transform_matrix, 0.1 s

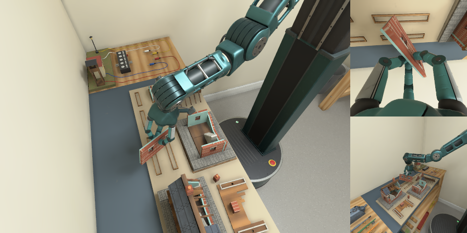R 633 64 145, 36 5 -93, 58 77 26, 5, tips 0 -6 151, 17 10 151, -5 3 152. Base. Camera 707 403 705, -24 -55 -80, -90 44 -4
matrix: -0.735 0.577 0.355 0.633 0.632 0.773 0.051 0.064 -0.245 0.262 -0.933 0.145; gripper: 0.005; thumb: 0.000 -0.006 0.151; index: 0.017 0.010 0.151; middle: -0.005 0.003 0.152
base: 0.000 0.000 0.000

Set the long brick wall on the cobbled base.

matrix: -0.534 0.755 0.380 0.626 0.826 0.561 0.046 0.068 -0.179 0.338 -0.924 0.139; gripper: 0.020; thumb: 0.000 0.016 0.136; index: -0.011 -0.006 0.131; middle: 0.024 -0.014 0.126
